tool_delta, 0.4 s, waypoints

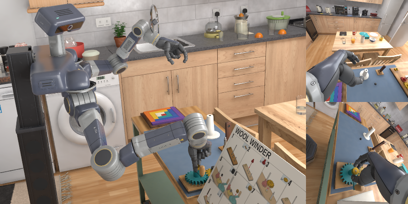R 107 694 1173, 0 100 0, 20 0 98, 27, tips 15 26 125, 24 68 126, 6 68 125, -10 40 65, -22 40 59. L 87 424 1657, 28 76 -59, -91 0 -42, 50, tips 15 -15 124, 24 -79 125, 6 -80 125, -10 -40 66, -22 -39 59. Base. Camera 782, -3 35 94, 100 7 0

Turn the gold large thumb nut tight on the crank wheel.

R500500500500500508479t500507500i499493500m500494500r500501501l500500499 L499500500500500500501t500500500r500500500l500500499 B500500500
